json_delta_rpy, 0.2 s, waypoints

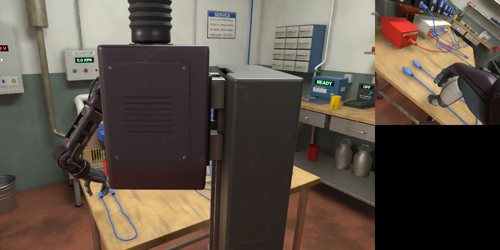R 325 -435 900, 11 -12 -99, -82 -57 -2, 29, tips 13 19 104, 18 60 105, 3 60 105, -10 60 102, -23 62 91. Base. Camera -9 441 1414, 0 -96 -28, -100 -1 0

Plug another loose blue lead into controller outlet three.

{"arm": {"position": {"x": 11.9, "y": -50.7, "z": -5.7}, "rotation": {"roll": -1.8, "pitch": 2.1, "yaw": -3.0}, "thumb": {"thumb_x": 0.1, "thumb_y": 0.1, "thumb_z": 0.0}, "index": {"index_x": 0.0, "index_y": 0.3, "index_z": -0.1}}, "base": {"forward": -0.1, "left": -0.1, "turn_left": 0.0}}
